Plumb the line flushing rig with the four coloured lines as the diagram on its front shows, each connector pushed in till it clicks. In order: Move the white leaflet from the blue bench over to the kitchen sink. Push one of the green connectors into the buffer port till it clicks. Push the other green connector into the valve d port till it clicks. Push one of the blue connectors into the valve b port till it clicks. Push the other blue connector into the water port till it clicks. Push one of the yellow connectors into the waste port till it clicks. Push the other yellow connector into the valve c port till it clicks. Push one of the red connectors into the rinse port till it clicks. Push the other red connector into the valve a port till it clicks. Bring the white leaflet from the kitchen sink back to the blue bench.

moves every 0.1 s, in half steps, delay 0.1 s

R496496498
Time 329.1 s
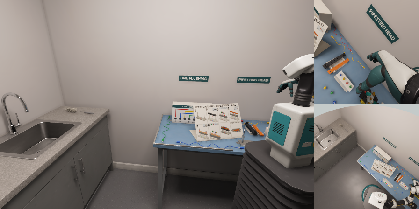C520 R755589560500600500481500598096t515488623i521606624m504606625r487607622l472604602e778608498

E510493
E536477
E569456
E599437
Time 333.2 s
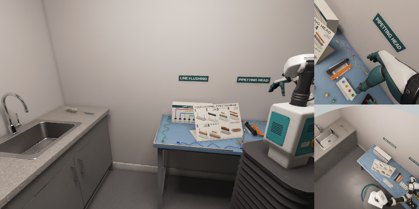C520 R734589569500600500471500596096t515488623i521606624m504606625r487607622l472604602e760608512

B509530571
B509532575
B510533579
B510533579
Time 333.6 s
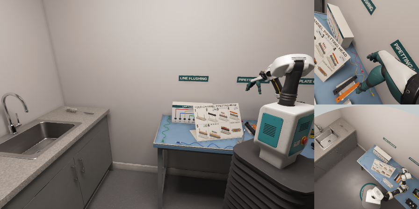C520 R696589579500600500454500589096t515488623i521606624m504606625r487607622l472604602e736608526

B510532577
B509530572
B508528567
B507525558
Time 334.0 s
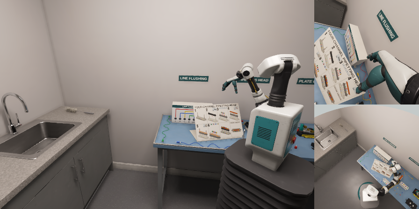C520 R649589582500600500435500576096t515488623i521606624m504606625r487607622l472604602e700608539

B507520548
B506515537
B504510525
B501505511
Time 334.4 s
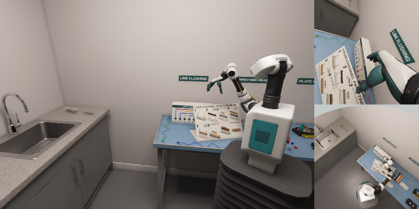C520 R618589577500600500424500566096t515488623i521606624m504606625r487607622l472604602e676607543

hold
hold
hold
hold
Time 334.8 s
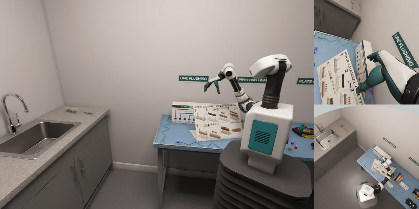C520 R615589576500600500423500564096t515488623i521606624m504606625r487607622l472604602e673607543

hold
hold
hold
hold
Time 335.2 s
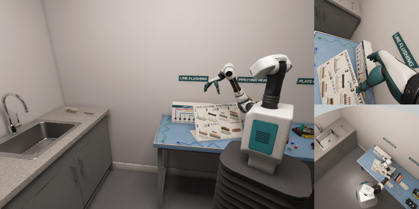C520 R614589576500600500423500564096t515488623i521606624m504606625r487607622l472604602e672608543

hold
R498496498
R498494502504500501500
R498492510508500502500
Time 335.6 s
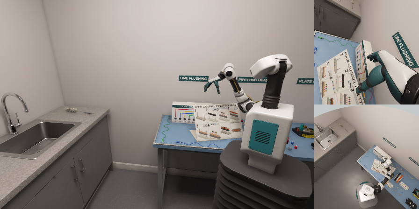C520 R614589576500600500423500564096t515488623i521606624m504606625r487607622l472604602e672608543

R501488518511498504500
R501486527515498505500
R503484535520498504500
R504480544524498505500
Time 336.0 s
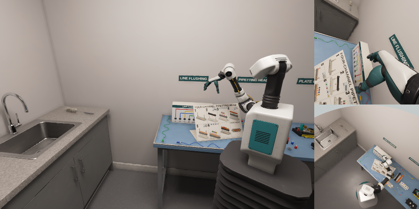C520 R615588581498600507423493563096t515488623i521606624m504606625r487607622l472604602e674607543

R509474551530498504500
R513468558536498503500
R519462563543498500500
R524456568548500495500
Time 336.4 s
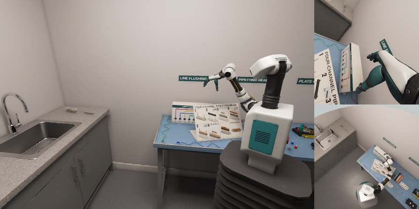C520 R616583592495596527422479559096t515488623i521606624m504606625r487607622l472604602e678606542

R529448571552500492500
R533440572558500487500
R542430569565500482500
R545420564568500474500
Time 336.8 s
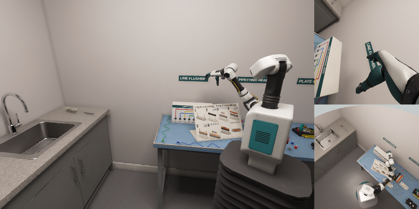C520 R624571611502576565419463546096t515488623i521606624m504606625r487607622l472604602e685604540

R548410556572502467500
R544404549575504461500
R540400538576504456500
R534396525577506450500
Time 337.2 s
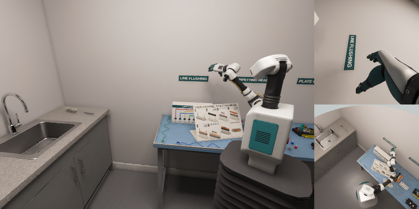C520 R634554622515539591412464530096t515488623i521606624m504606625r487607622l472604602e690601539

R526398513576506445500
R514406503574506441500
R501418494571506438500
R488430488567504438500
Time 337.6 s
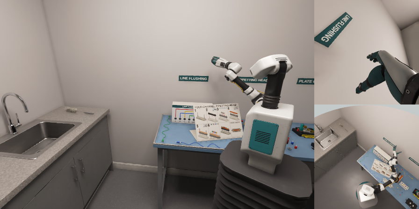C520 R641530626522473594402492521096t515488623i521606624m504606625r487607622l472604602e697595536

R477446483563502439500
R467464481558500440500
R461482482554496443500
R457496481550494442500
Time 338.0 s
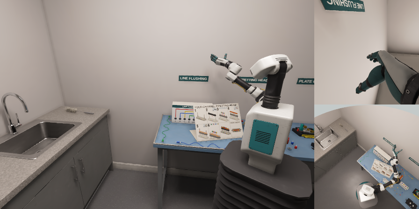C520 R636520623505434575406522525096t515488623i521606624m504606625r487607622l472604602e700591534

R455508481545494446500
R457518481540492449500
R459524482535490454500
R461530480533488455500
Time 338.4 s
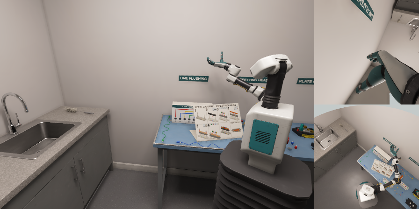C520 R626521619472418550419548533096t515488623i521606624m504606625r487607622l472604602e703588533

R465534479530488459500
R471536482526488462500
R477534483523488468500
R481530482519490473500
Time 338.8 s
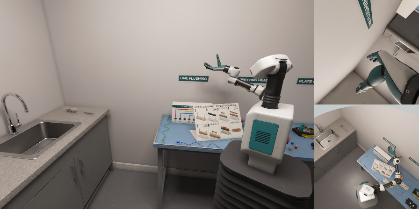C520 R617530614441424527434564539096t515488623i521606624m504606625r487607622l472604602e704583532

R483528484515490476500
R487522485512492480500
R490516488511494484500
R494512491508496489500
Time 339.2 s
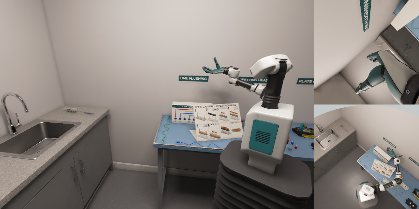C520 R614536611428432515442570543096t515488623i521606624m504606625r487607622l472604602e704582532

R495506493
R499500496500498498500
hold
hold
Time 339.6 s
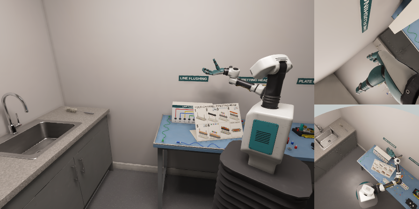C520 R613538611426434512444571543096t515488623i521606624m504606625r487607622l472604602e704581532

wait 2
R499496496
R499494494
hold
R499496494
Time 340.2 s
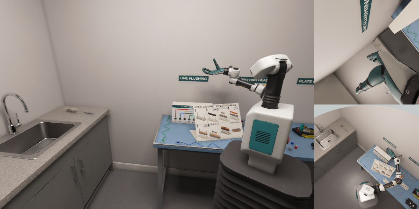C520 R613537610425434512444571543096t515488623i521606624m504606625r487607622l472604602e704581532

hold
hold
R497498495502500498500t500503501i500497501m500496500r500497500l500498501
R495500493505500497500t500512501i500488501m500488500r500488500l500491505
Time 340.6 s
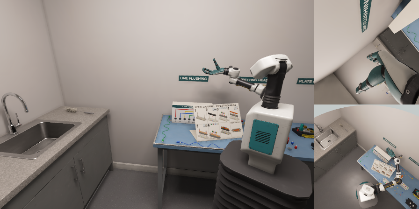C520 R613537610425434512444571543096t515488623i521606624m504606625r487607622l472604602e704582532

R493506493508500489500m500488500r500488500
R490514490514500482500t500512500i500488500m500488500r500489500l501493503
R486524487522498472500t500511500i500489500m500488500r500488500l501489503
R483534484528494463500t500513500i500488500m500488500r500488500l500488502
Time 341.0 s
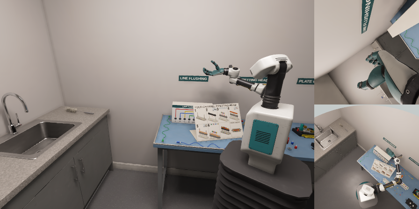C520 R610541608418444505453573550071t515503624i521589626m504590625r488591622l473591608e704579532

R483542482533492457500t500507500i500494500m500493500r500493500l499496501
R483548481533492453500t500513500i500496500r500495500l499497499
R486550479533490453500t500503500i500496500m500496500r500496500l500499499
R486550479534486452500t500499500i500499500m500499500r500496500l500496500
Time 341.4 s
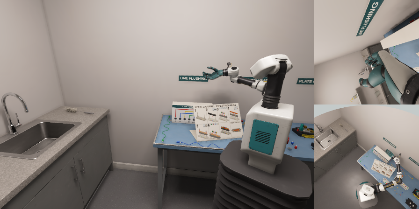C520 R607553605404473490473571565051t515516625i521581626m504582625r488582622l472583609e704572531

R490552478531484453500t501517497i500489499m500493499l500498500
R494552478529484453500t500501500i500499500m500499500
R498552479529482453500t501514498i500492499m500495499
R500554478528478450500t499491501i500504500m500501500
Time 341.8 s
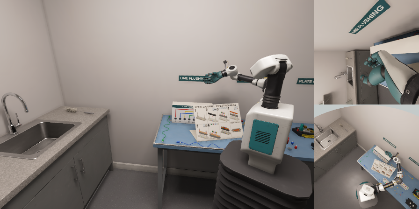C520 R605564601403505478486564575040t515522624i521576625m504578625r488580622l472581609e703567530

R504554478526476450500
R506554479524476452500
R510554478522474451500t500496500
R514552478519474453500
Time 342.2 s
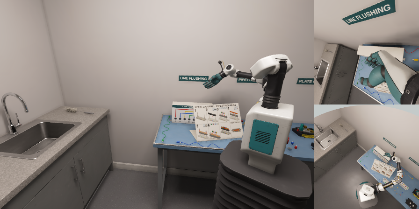C520 R607578597416543466493553584048t514516624i521578625m504579625r488580622l472581609e699558530

R518552479517472452500
R521552477515470452500
R525550476512470449500
R527548477510470449500
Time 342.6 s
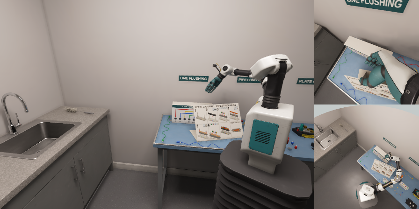C520 R612590592445572458492546589049t515515624i521578625m504579625r488580622l472581609e694552530

R531546477507468452500
R533546478505468454500
R532540480502470456500
R528532481500474459500
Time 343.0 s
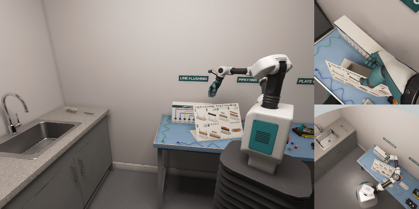C520 R621602588487587453488546588049t515515624i521578625m504579625r488580622l472581609e685545530

R521522484500480469500
R517514487500486480500
R508506491500492490500
R503500494499496494500
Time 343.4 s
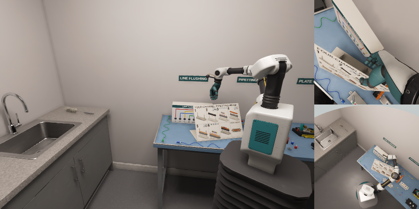C520 R625606585506587452486548586049t515515624i521578625m504579625r488580622l472581609e682543530

R501498496
hold
hold
hold
R499504494t500505500i500495500m500496500r500495500l500496500
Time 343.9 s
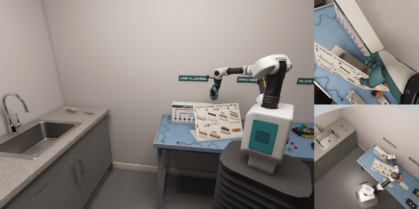C520 R626607585508587452486549586049t515515624i521578625m504579625r488580622l472581609e680542530

R500514490500502500500
R501528484t500505500m500496500r500495500l500496500
R504538478500504502500t500504500i500496500m500496500r500495500l500495500
R505548474t500504500m500496500
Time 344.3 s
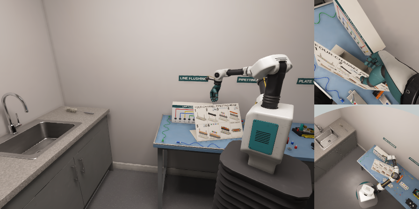C520 R626611583508587451487549586040t515520624i521574625m504575625r488574622l472577609e682544531

R503550472t501510498i500495499m500498500
R503546472t500502500i500499500m500498500
R503536476t501513497i500493499m500497499
R501524482t500497501i500502501m500501501
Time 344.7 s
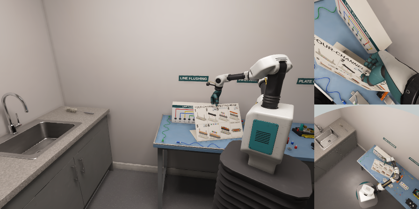C520 R627622578507587451487549586030t515526624i521570625m504571625r488571622l472573609e687549532

R500514488i500502501m500500501
R500504492
Ri500501500
hold
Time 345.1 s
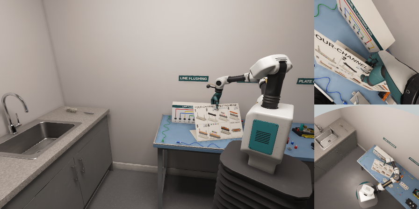C520 R627625576507587451487549586032t515524624i521571626m504571626r488571622l472573609e689551532

hold
Rt500505500i500494500m500494500r500495500l500495500
Ri500495500
Ri500495500m500494500r500495500l500495500
Rt500504500i500494500m500494500r500495500l500495500
Rt500504500m500494500r500495500l500494500
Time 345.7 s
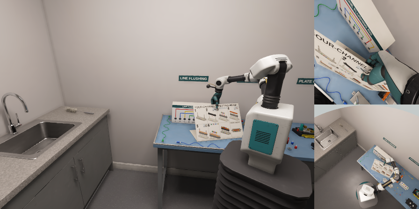C520 R627625577507587451487549586022t515528624i521566625m504565626r488566622l472569609e689551532

Ri500494500m500494500r500494500l501494500
Rt499504500i500494500m500494500r500494500l501494500
Rt499504500i500494500m500494500r500494500l500494500
Rt500504500i500494500m500499499r500494500l500495500
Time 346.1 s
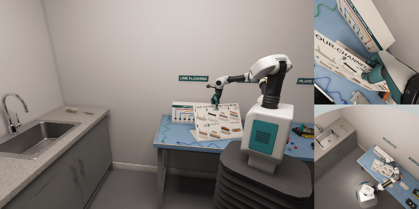C520 R627625577507587451487549586012t515532624i521559626m504559626r488560622l473562609e689551532

Rt500505500i500493500r500494500l500494500
Rt500505500r500495500l500495500
Rt500505500i500499499
Rt500505498i500494498m500499500r500498499l500496500
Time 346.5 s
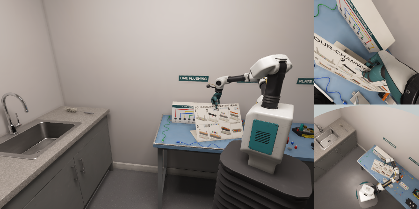C520 R627625577507587451487549586003t515537625i521553626m504557625r487553622l472555610e689551532

Rt502518492i499487495m500495498r501496498
Rt504530485i498481492m500492496r501494497l501497499
Rt505533482i497480490m500492496l501497499
Rt504532483i497479490
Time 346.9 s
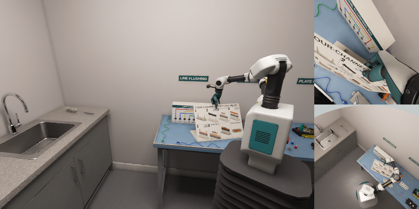C520 R627625577507587451487549586000t515539624i522552626m504553623r488552622l472552610e689551532

R500494498
R500488498498500500500
R498478498492496498500l502497499
R499466496486494497500
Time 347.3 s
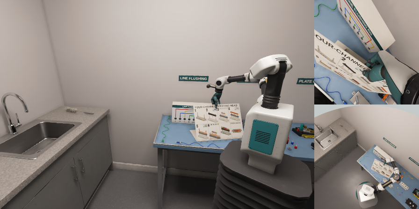C520 R627624577507587451487550586000t515540623i522552626m504553623r488552622l472551610e689551532

R500454490487494495500
R502440480487494495500
R504428468488494498500i497478489m501496498l499500500
R506422460
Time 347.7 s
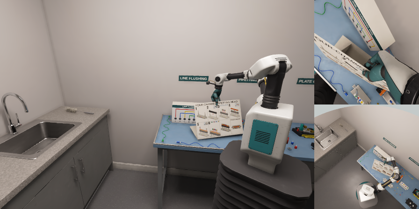C520 R627614574511581442484559579000t515540624i522552626m504552623r488551622l473549609e686546530

R506426456l500499500
R506434460
R506450471
R502464478
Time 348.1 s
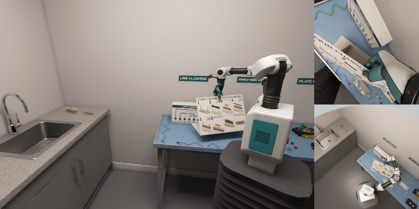C520 R628602567511580441483560578000t515539624i522552626m504552623r488551622l473549609e689543527

R501480486
R499488494
Rl502500499
hold
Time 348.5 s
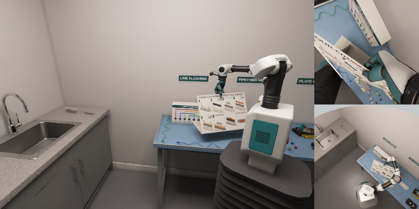C520 R629597564512580441483560578000t515539624i522552626m504552623r488551621l473548609e691541525

R498496498498500500500
hold
hold
R501496496m500497499l499501500 B501500501
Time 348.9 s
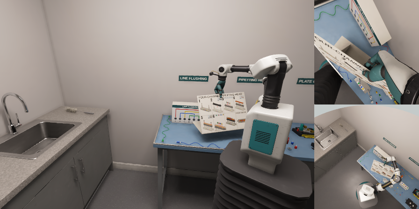C520 R628597564512580441483560578000t515539624i522552626m504552623r488551621l474549608e690541525

B505502505
B511504511
B518506516
B524508522
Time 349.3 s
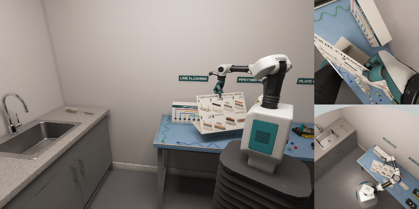C520 R624597565512580441481560578000t515539624i522552626m504552623r488551621l474550608e684541528

B529510527
B534511532
B538513535
B541515539
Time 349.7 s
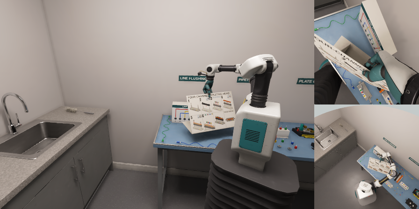C520 R603597568517580442476560576000t515539624i522552626m504552623r488551622l473550608e667541535

B545517543
B548517546
B550518547
B552519549
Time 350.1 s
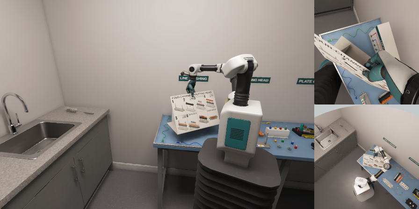C520 R567597570524580445467560573000t515539624i522552626m504552623r488551622l473550608e635541545

B553520550
B552519549
B551518549
B549518547
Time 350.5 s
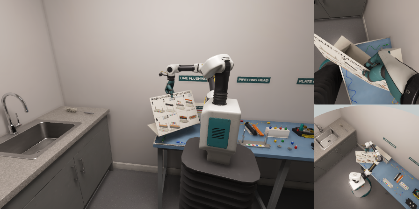C520 R524597567532580449457560567000t515539624i522552626m504552623r488551622l473550608e596541552

B547517545
B545516543
B541515539
B538514535
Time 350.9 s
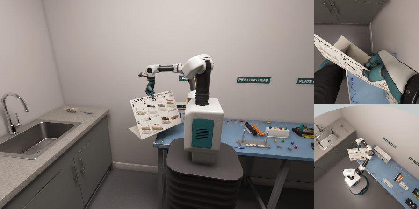C520 R486597558538580453448560561000t515539624i522552626m504552623r488551622l473550608e559541553

B533512531
B528509527
B522507522
B517505516
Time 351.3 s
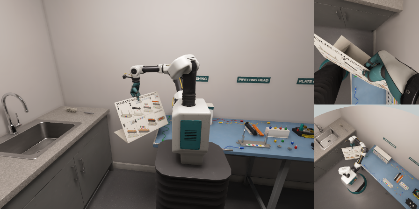C520 R460597549543580457443560556000t515539624i522552626m504552623r488551622l473550608e534542551

B511504510
hold
B503499503
B507495508
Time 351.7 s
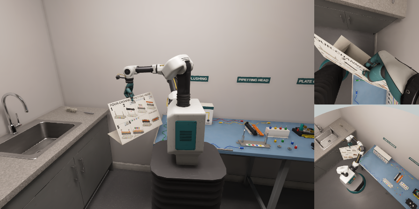C520 R451597545544580459441560554000t515539624i522552626m504552623r488551622l473550608e525542550

B514492514
B521488521
B528485527
B533483533
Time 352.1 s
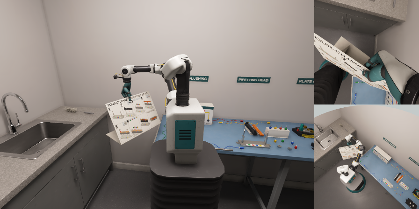C520 R444597545545580460439560551000t515540624i522552626m504552623r488551622l473550608e515542553

B538481537
B542478541
B545476545
B548475549
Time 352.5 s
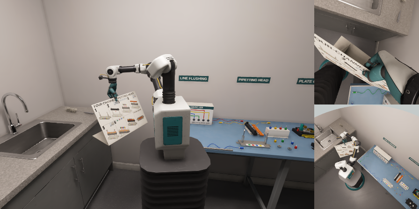C520 R416597544549580465434560545000t515539624i522552626m504552623r488551622l473550608e488542559

B551474552
B553474553
B554474553
B553473553
